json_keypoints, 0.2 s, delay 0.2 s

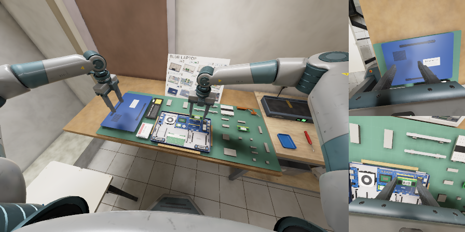R 594 -95 74, 0 0 -100, -14 -99 0, 69. L 606 383 118, 0 0 -100, 99 -15 0, 76. Base. Camera 134 8 601, 65 5 -76, 8 -100 0
{"right": {"points": [594.7, -95.2, 193.7, 600.5, -51.3, 73.6, 588.3, -139.3, 73.7]}, "left": {"points": [606.8, 382.8, 238.3, 654.1, 375.8, 118.1, 558.6, 389.9, 118.5]}, "base": [0.0, 0.0, 0.000]}

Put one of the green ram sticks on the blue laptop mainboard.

{"right": {"points": [595.6, -86.5, 170.2, 601.8, -43.0, 50.4, 589.9, -129.1, 50.0]}, "left": {"points": [606.8, 382.1, 238.5, 654.1, 375.3, 118.3, 558.6, 389.3, 118.7]}}
